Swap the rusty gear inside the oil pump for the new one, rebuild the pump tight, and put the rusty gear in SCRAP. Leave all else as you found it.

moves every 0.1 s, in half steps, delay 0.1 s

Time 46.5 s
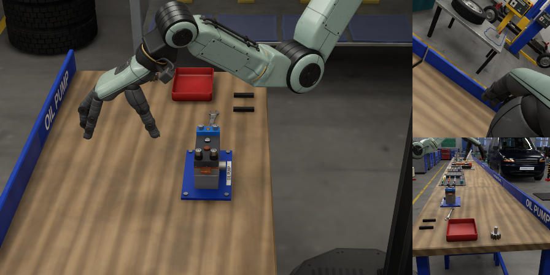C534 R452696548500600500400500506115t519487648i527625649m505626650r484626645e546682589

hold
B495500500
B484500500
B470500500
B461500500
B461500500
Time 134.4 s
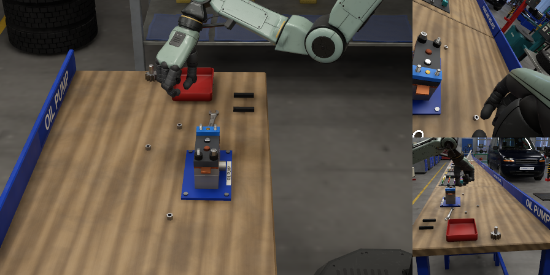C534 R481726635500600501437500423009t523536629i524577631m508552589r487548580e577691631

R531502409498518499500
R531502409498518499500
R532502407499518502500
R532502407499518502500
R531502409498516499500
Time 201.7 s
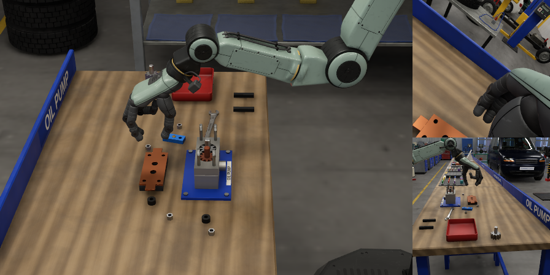C534 R464725598499600500400499505036t519528649i531582650m508583650r487548580e579692612

R596488480t500504500i500495500m500495500
R600500478t500504500i500496500m500496500
R593506481500500497500t500502499i500498499m500498499
R581506484t501507498i500496499m500496499r500500498
R561506487t500501500i500499500m500499500r500501500
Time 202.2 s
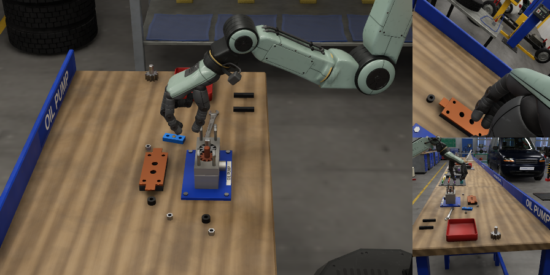C534 R489723593499600500400499505020t520537649i530575649m508575649r487548580e599698614

R541504490t500504499i500498500m500498500r500500499
R521502495t500507498i499497499m500497499r500500497
R507502497t500499500i500501500m500501500r500500501
hold
hold
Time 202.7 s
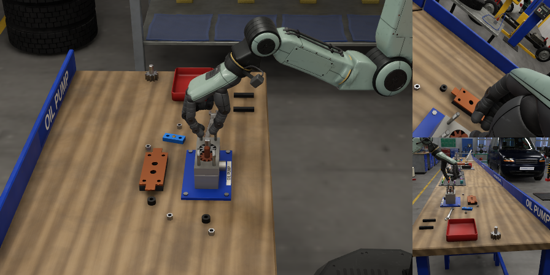C534 R497724591500600500400500505013t520541647i530573649m508573649r487548578e604699614

R500516500
R502532501t500499501
R502546501
R500554500
R500548500
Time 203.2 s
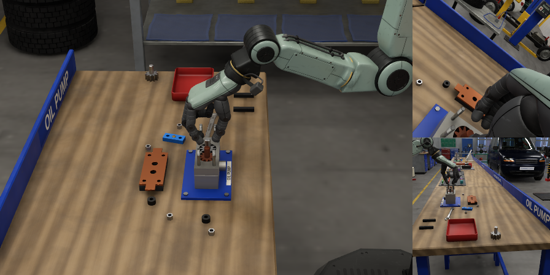C534 R497732591501600500400501505018t520537649i530574650m508575649r487549580e607699615

R500534500
R500522500
R500516500
R500508500
hold
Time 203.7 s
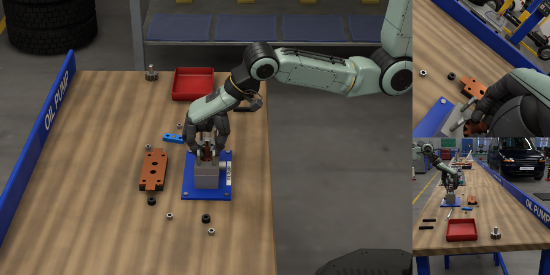C534 R497739591500600500400500505018t520537649i530574650m508575649r487549580e608700615

hold
Rt500503500m500499501
Rt500506500i500496501m500496501
Ri500496500m500495500
Rt500506500i500495500m500494500
Rt500506500i500494500m500494500
